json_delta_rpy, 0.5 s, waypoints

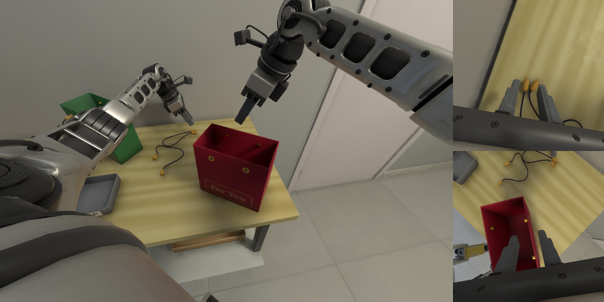R 443 214 244, -6 40 -91, 99 15 0, 33. L 543 510 65, 32 -27 -91, -65 -76 0, 30. Base. Head 33 44. Camera 108 45 474, 61 40 -69, 55 -84 0

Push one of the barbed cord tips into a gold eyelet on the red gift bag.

{"right": {"position": {"x": -0.1, "y": 0.4, "z": -62.0}, "grip": 0.27}, "left": {"position": {"x": 24.2, "y": -19.4, "z": -28.0}, "grip": 0.23}, "head": {"pan": -0.1, "tilt": -0.1}}
